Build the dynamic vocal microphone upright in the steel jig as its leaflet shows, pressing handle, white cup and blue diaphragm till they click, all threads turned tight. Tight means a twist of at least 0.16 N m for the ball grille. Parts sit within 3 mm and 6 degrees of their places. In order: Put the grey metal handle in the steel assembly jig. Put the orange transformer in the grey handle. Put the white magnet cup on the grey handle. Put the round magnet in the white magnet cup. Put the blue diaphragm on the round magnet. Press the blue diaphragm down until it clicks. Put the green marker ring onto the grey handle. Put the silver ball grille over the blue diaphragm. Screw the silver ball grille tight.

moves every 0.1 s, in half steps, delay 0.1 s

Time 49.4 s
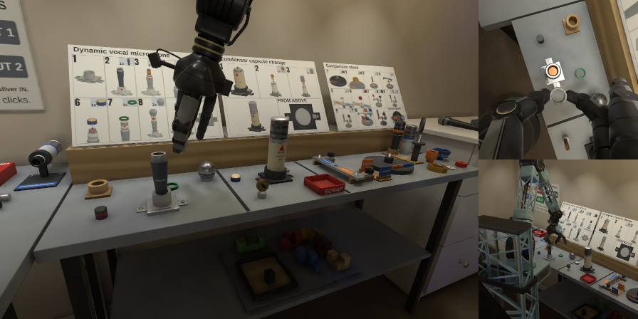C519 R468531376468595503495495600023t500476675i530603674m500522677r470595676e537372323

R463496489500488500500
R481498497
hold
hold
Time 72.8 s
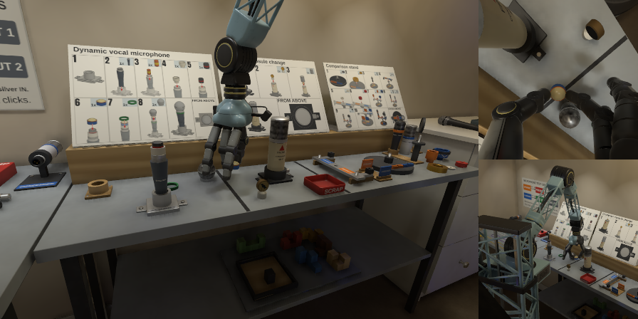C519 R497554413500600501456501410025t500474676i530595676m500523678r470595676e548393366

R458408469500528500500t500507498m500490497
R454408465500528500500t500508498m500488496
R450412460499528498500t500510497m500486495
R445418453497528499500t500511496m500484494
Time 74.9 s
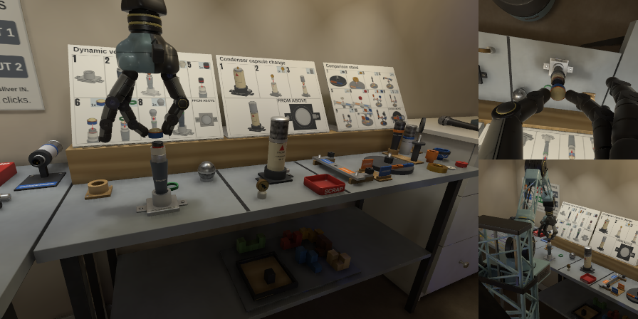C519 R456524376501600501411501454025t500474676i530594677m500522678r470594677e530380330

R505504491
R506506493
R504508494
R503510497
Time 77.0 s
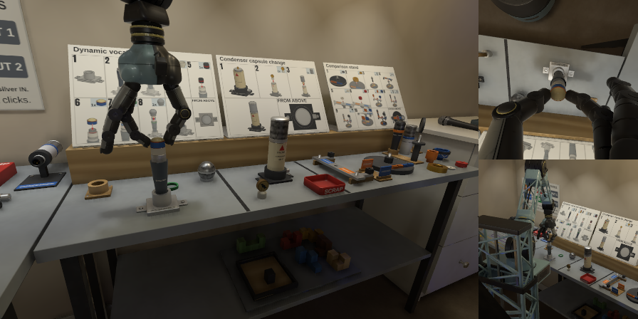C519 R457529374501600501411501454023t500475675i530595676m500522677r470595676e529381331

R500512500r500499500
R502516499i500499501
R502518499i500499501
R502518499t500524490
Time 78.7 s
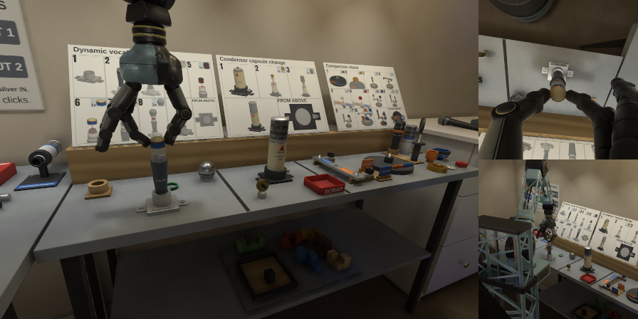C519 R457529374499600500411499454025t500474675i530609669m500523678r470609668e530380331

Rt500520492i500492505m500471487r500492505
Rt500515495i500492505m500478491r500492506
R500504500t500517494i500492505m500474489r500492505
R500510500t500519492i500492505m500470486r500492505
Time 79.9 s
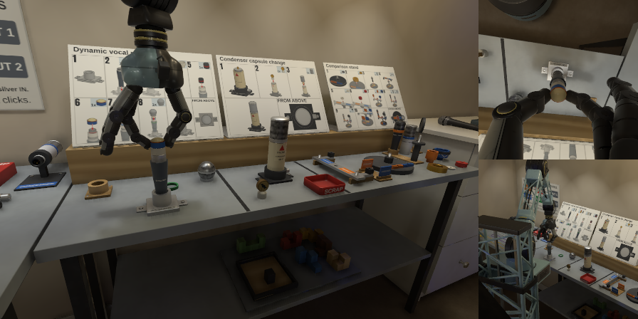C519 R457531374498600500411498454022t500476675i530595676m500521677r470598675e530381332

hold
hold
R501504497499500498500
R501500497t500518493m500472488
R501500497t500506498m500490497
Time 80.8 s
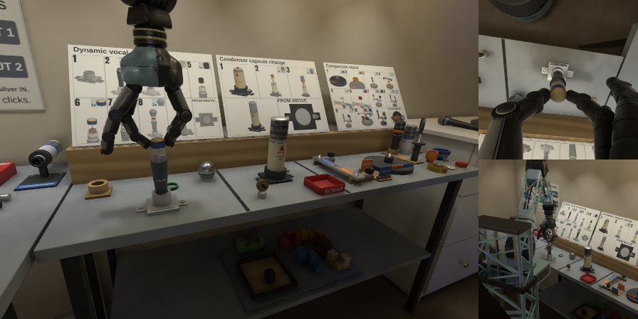C519 R457530374499600500411499454026t500474675i530594676m500523677r470596676e530381332

Rt500498500m500501500
hold
R500498500t500499500
R501490497
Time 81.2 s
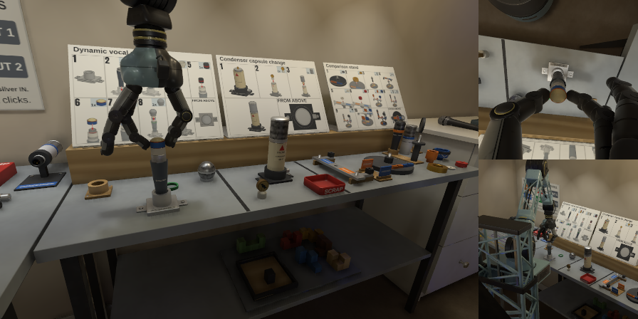C519 R457531374499600499411499454029t500473675i530594676m500525677r470596676e530381332

R501480497t500500501i500531481m500501501r500528481
R501476497t500501500i500530482m500497499r500527481
R502480499t500504499i500518489m500492498r500517488
R502490499t500500501i500508493m500501500r500509493
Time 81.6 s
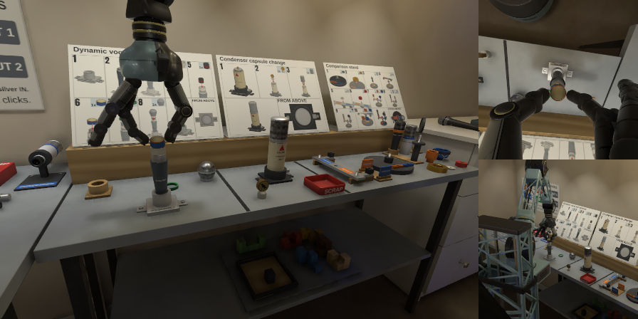C519 R457527373499600500411499454029t500472675i530617664m500525678r470616664e531379331

Ri500503497m500503501
Rt500498501
hold
Ri500505496
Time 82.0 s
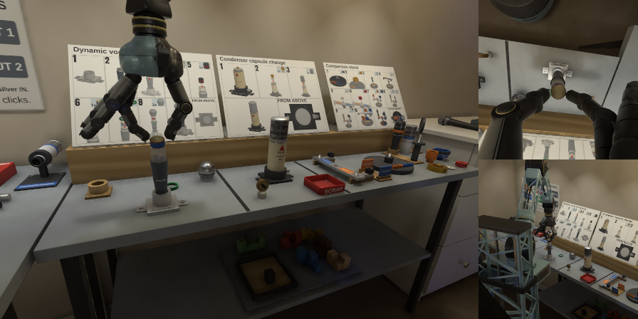C519 R458526373499600500411499454029t500472676i530621661m500525678r470625657e532379331

R500498500t500501500
R498494501
R499490503t500502500i500501499m500499501
R499490503t500503499i500499501m500496499r500499501
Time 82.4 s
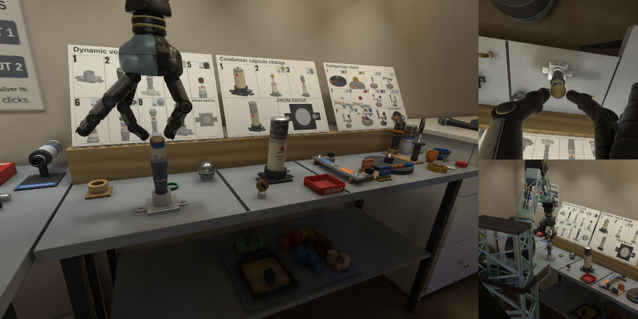C519 R457525374499600500411499454029t500473676i530625657m500525678r470625657e532378330

R499490503t500501500i500499500m500499500r500499500
Rr500500499
Ri500501499r500501499
Rt500501500
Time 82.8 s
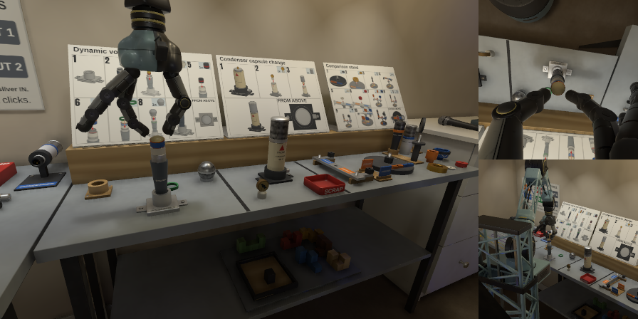C519 R457524374499600500411499454026t500474676i530623658m500524678r470624657e533378330

Rt500504500m500496500
Rt500505500
Rm500495500
Rt500504499i500499501m500495499r500499501
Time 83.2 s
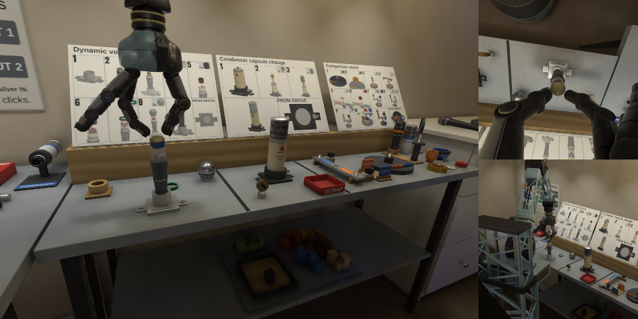C519 R457524374499600500411499454020t500478676i530625656m500521678r470625656e533378330

Rt500501500m500500501
Rt500502499m500498499
R500502500t500507498i500496504m500490497r500496504
R500506500t500500501i500500499m500499500r500501500
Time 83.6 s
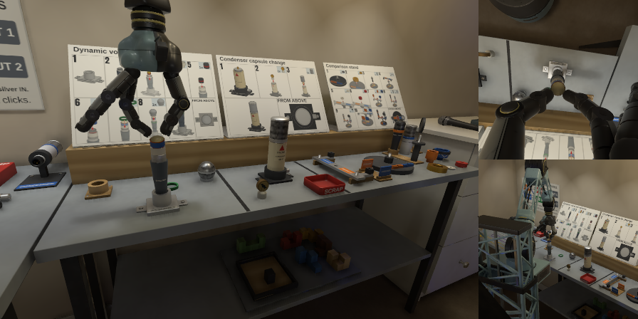C519 R457524374499600500411499454014t500480675i530624657m500518678r470624657e533378330

R500508500t500499501i500501499m500502501
R500508500
R502506499
R502506499
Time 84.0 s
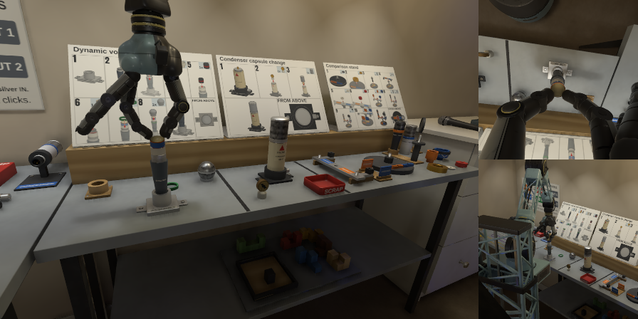C519 R457525374499600500411499454013t500481676i530625657m500517678r470624658e532379331

R500506500
R498506501
R500506500
R500506500
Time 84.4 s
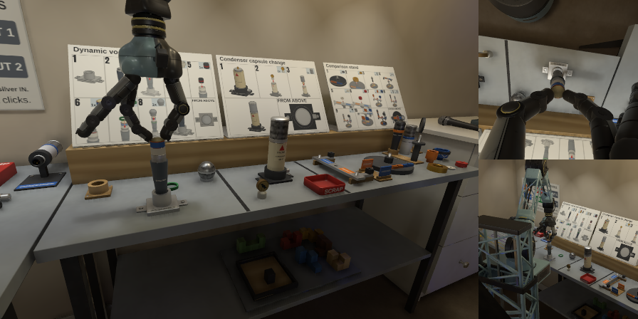C519 R457526374499600500411499454014t500480676i530625657m500518678r470624658e532379331

Rt500499500
R500506500
Rm500501501
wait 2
R502508499
R502512499
R502514499m500502501
R502516499499500498500t500499501
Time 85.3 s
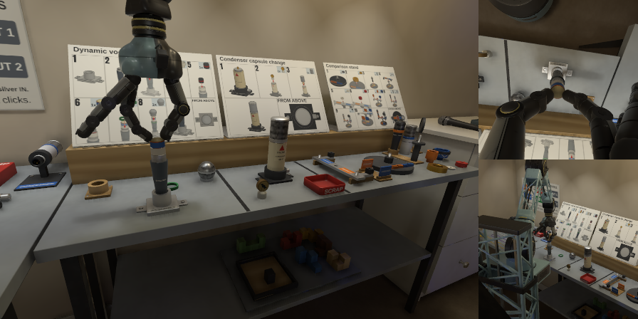C519 R457526374499600500411499454014t500480675i530625657m500517678r470624658e532379331

R502518499
R502520499t500498501
Rm500502502
hold
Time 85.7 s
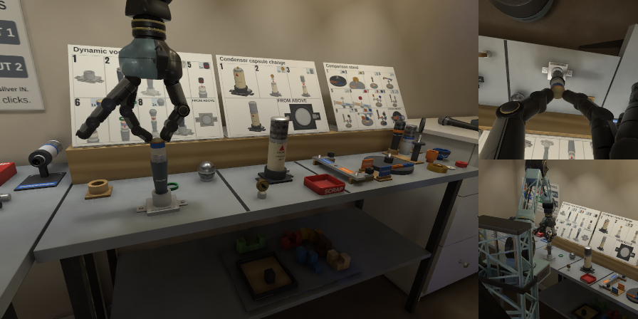C519 R457527374499600500411499454014t500480675i530625657m500517677r470624658e531379331

Rt500500501m500501501
Rt500503499i500496503m500496499r500499501
Rt500504499i500493506m500495499r500496504
Ri500493506r500494505
Ri500493505r500494505
R503514501t500501499i500497502m500497499r500498502
R504506500t500495500i500503498m500504500r500503498
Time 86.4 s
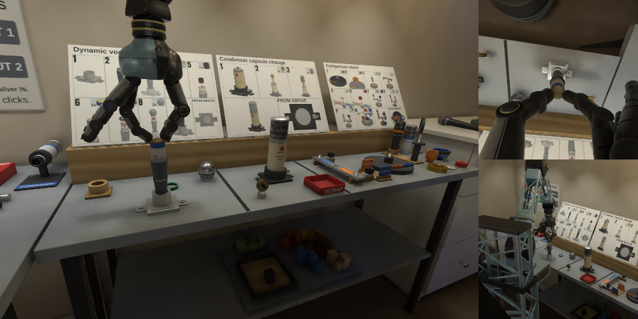C519 R457527374499600500411499454014t500480675i530617663m500517677r470619662e531379331

R504504499t500489501i500508493m500510501r500506495
R502502499t500488501i500508494m500512502r500506495
R500502500t500490501m500512502
R500504500t500495501m500505501
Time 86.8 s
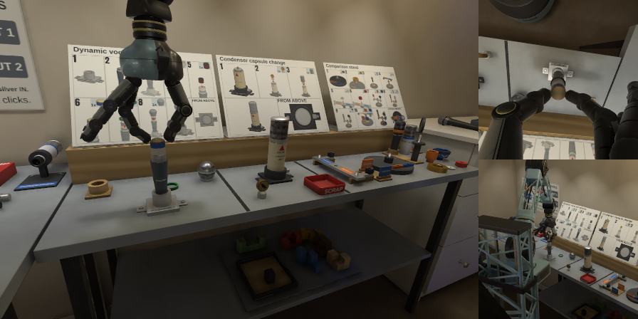C519 R458527374499600499411499454029t500473675i530622659m500525677r470623658e531379331

R502510499t500498500m500501500
R502514499
R500512500
hold
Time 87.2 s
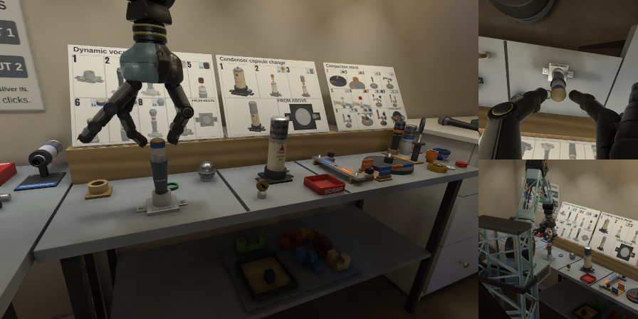C519 R458529374499600499411499454039t500468676i530625657m500530678r470624658e531380332

hold
Rm500499500
Rt500504500m500496500
Rt500505500m500495500
Rm500495500
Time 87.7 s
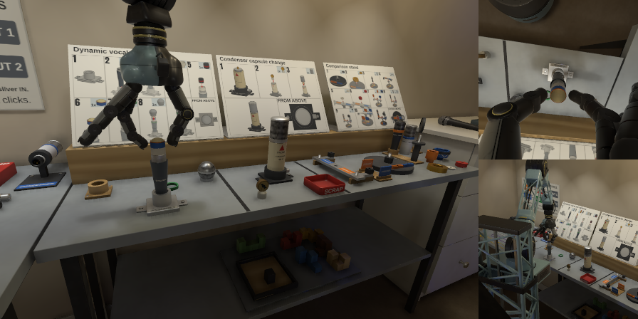C519 R458530374499600499411499454037t500468676i530625657m500529678r470624658e530380332

Rt500505500m500495500
Rt500505500m500495500
Rm500499500
Rt500503499i500498501m500494498r500500499
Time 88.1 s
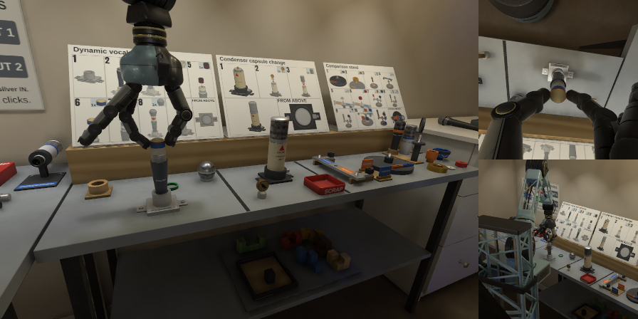C519 R458530374499600499411499454027t500474676i530625657m500524679r470624658e530380332

Rt500508497i500495505m500486495r500497502
Rt500512495i500493506m500478491r500493505
Ri500492506m500479492r500493506
Rt500513495i500492506m500479492r500495504
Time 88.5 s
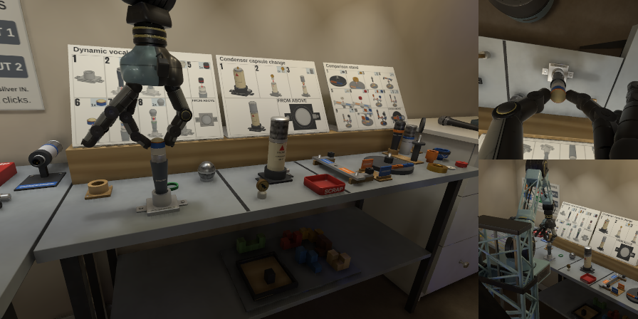C519 R458530374499600499411499454024t500475675i530620661m500523678r470614666e530380332

Rt500513496i500492506r500497502
Ri500492505r500497502
R500496500i500492505r500497502
R500494500i500492505r500497502
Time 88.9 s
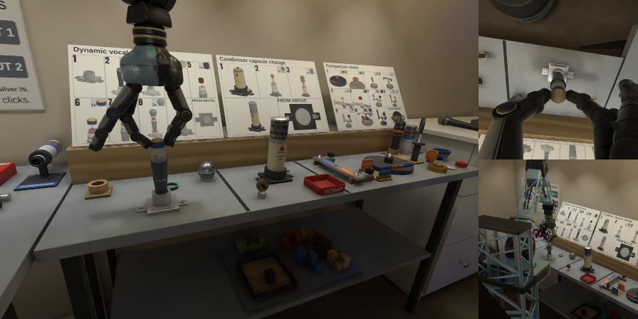C519 R458530374499600499411499454024t500475675i530609669m500523678r470610669e530381332

Ri500492505r500497502
Ri500492505
hold
Ri500496502m500480493
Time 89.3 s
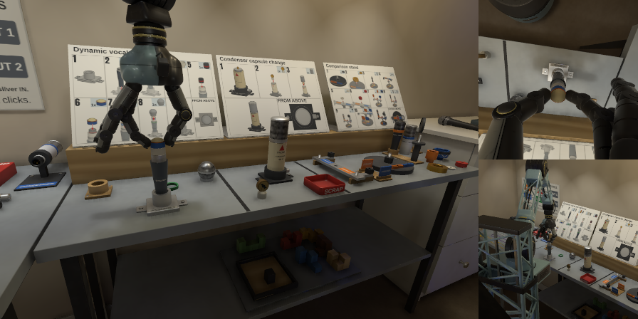C519 R458530374499600499411499454024t500475676i530600674m500523678r470607671e530380332

Rt500507499i500501499m500486496r500501499
Rt500487506i500510494m500509505r500506495
Rt500457507i500516490m500542506r500510493
Rt500440501i500518488m500560502r500513490
Rt500448496i500516489m500547498r500513490
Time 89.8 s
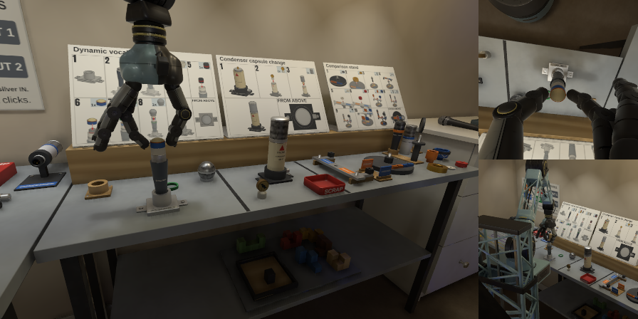C519 R457529374499600499411499454048t500463681i530606670m500534683r470612667e530380332

Rt500467493i500512490m500532493r500506495
Ri500508494m500516495r500508493
Rt500491497r500504496
Rt500496498m500503499
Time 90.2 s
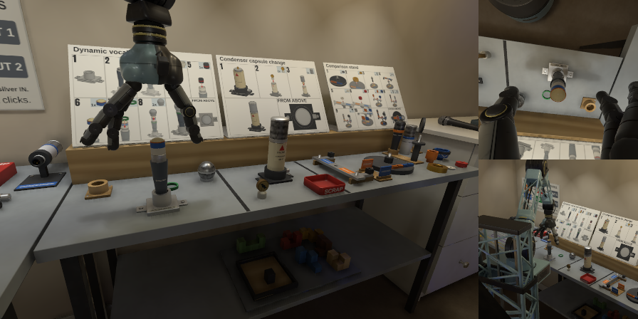C519 R458529374499600499411499454151t500412678i530623658m500587679r470623659e531380332

R500490500t500501499m500496500
R501474502t500506499m500492499
R500478506500502500500t500509499m500490499
R499496513497506499500t500510499m500490499
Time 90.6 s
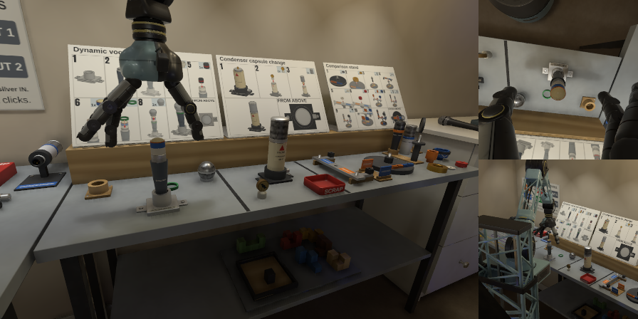C519 R458527374499600499411499454149t500412677i530625657m500585679r470624657e532379331

R497518520495508498500t500510500m500490500
R499528524493508498500t500508500m500490500
R499532524494508500500t500507500m500490500
R499532524496510500500t500506500m500489500
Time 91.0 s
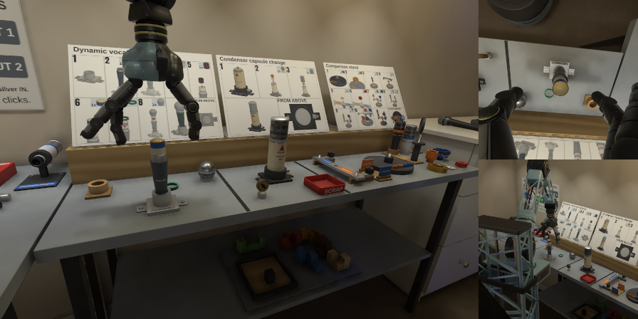C519 R457529377500600496409499459125t500424676i530625657m500572678r470625657e530382335

R499532524496510500500t500507499m500489500
R499532524496508500500t500507499m500488500
R499532524496508500500t500508499m500488500
R497532525495510498500t500508500m500488500
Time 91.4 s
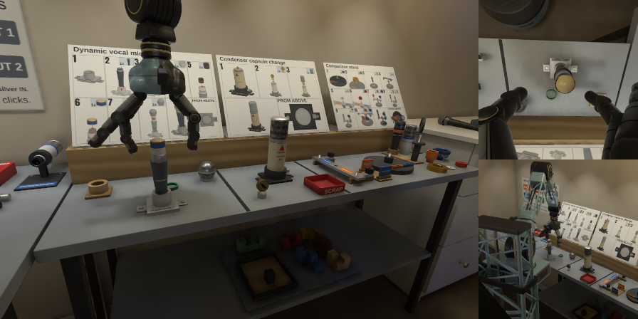C519 R457536382501600493406498465104t500431676i530625657m500559678r470625657e527388341

R498532522495510498500t500509500m500489496
R499532524496508500500t500509500m500489490
R499530524496508500500t500510500m500489486
R497530525493510498500t500510500m500495492
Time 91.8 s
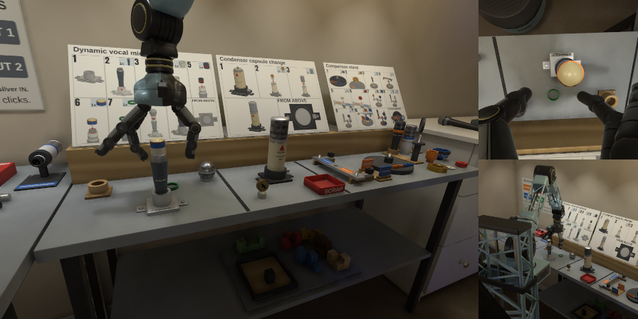C519 R456542387501599489404498471079t500440676i530625657m500543674r470625657e525394347

R497532525495510498500t500509499m500496493
R499534524495508498500t500510493
R498532522496508500500t500511488
R499532524496510500500t500511485
